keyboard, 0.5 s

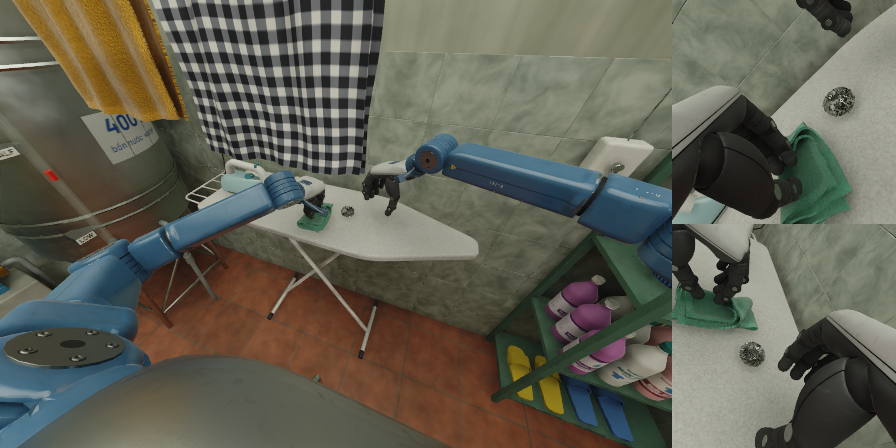R 150 475 662, -7 99 8, -57 -10 82, 80, tips 21 16 177, 30 117 178, 6 117 178, -18 118 173, -39 121 155. L -85 524 677, -7 95 30, -37 25 -89, 14, tips 21 -49 176, 30 -84 178, 6 -84 178, -18 -85 173, -39 -88 155. Camera 1459, 0 66 76, 100 0 0

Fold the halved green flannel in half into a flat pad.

L> f20 w2 k2 j1 z7 thumb 0 4 0 index 0 -3 0 middle 0 -3 0 ring 0 -3 0 little 0 -3 0
